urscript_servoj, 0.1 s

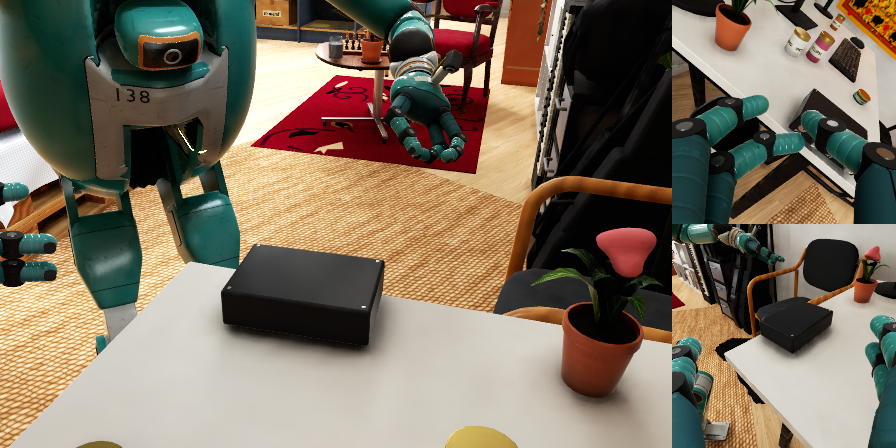R joints 40 33 17 87 111 -101 20, 469 -212 166, -4 99 -16, 100 5 2, 126, tips 0 -75 146, 12 74 147, -12 74 147. L joints -7 59 5 140 35 -26 138, 427 253 138, 82 -45 -34, -28 -85 45, 11, tips 0 22 146, 12 -20 147, -12 8 133. Torso joints 417. Camera 988 -209 400, -77 45 -46, 49 87 2
servoj([0.6962, 0.5808, 0.3023, 1.5171, 1.9319, -1.7706, 0.3445]) # right
rq_move(0) # right
set_thumb([0.000, -0.075, 0.146]) # right
set_index([0.012, 0.074, 0.147]) # right
set_middle([-0.012, 0.074, 0.147]) # right
servoj([-0.1238, 1.0305, 0.0948, 2.4484, 0.6135, -0.4487, 2.4152]) # left
rq_move(233) # left
set_thumb([0.000, 0.022, 0.146]) # left
set_index([0.012, -0.020, 0.147]) # left
set_middle([-0.012, 0.008, 0.133]) # left
set_torso([0.417])

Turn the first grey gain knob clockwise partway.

servoj([0.6976, 0.5817, 0.3030, 1.5185, 1.9327, -1.7702, 0.3457]) # right
servoj([-0.0763, 1.1300, 0.0053, 2.4429, 0.7329, -0.4231, 2.4331]) # left
set_index([0.012, -0.019, 0.147]) # left
